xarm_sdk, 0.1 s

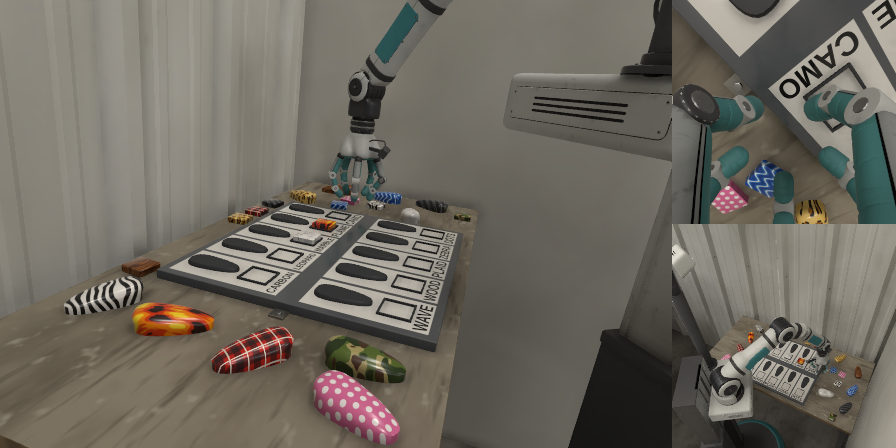R 601 283 70, -1 0 -100, 62 78 0, 60, tips 0 -38 147, 36 -12 147, 22 31 147, -23 31 147, -36 -12 146. Base. Camera -426 639 330, 91 -28 -31, -26 -96 9
arm.set_servo_cartesian([600.6, 282.9, 69.9, -179.8, -0.3, 141.7])
arm.set_gripper_position(324)
arm.move_thumb(0.0, -38.3, 146.6)
arm.move_index(36.2, -11.8, 146.8)
arm.move_middle(22.2, 30.9, 146.8)
arm.move_ring(-22.5, 30.5, 146.7)
arm.move_little(-36.0, -12.1, 146.3)
base.move(0.0, 0.0, 0.0)

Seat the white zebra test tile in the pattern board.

arm.set_servo_cartesian([649.1, 238.7, 69.6, -180.2, -0.1, 140.2])
arm.move_thumb(0.0, -38.0, 146.6)
arm.move_index(36.5, -12.1, 146.9)
arm.move_middle(22.2, 30.7, 146.8)
arm.move_ring(-22.8, 30.7, 146.8)
arm.move_little(-36.2, -12.1, 146.3)
